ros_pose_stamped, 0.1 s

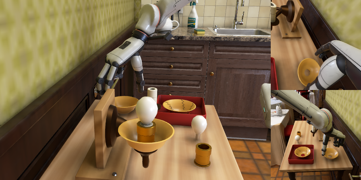R 674 233 77, 1 0 -100, 62 78 0, 126, tips 21 -7 177, 33 140 178, 8 140 178, -14 57 94, -30 56 84. Camera 332 1119 413, 30 -90 -33, -95 -32 1
pose: {position: {x: 0.6742, y: 0.2332, z: 0.0773}, orientation: {x: 0.331, y: 0.944, z: -0.001, w: 0.004}}
gripper: {position: 0.1257}
thumb: {thumb_x: 0.0215, thumb_y: -0.0068, thumb_z: 0.1771}
index: {index_x: 0.0335, index_y: 0.1402, index_z: 0.1780}
middle: {middle_x: 0.0085, middle_y: 0.1402, middle_z: 0.1778}
ring: {ring_x: -0.0137, ring_y: 0.0568, ring_z: 0.0938}
little: {little_x: -0.0300, little_y: 0.0556, little_z: 0.0843}

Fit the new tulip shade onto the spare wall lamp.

pose: {position: {x: 0.6742, y: 0.2334, z: 0.0713}, orientation: {x: 0.331, y: 0.944, z: -0.001, w: 0.004}}
gripper: {position: 0.1259}
index: {index_x: 0.0334, index_y: 0.1405, index_z: 0.1780}
middle: {middle_x: 0.0084, middle_y: 0.1403, middle_z: 0.1778}
ring: {ring_x: -0.0137, ring_y: 0.0568, ring_z: 0.0937}
little: {little_x: -0.0304, little_y: 0.0554, little_z: 0.0843}
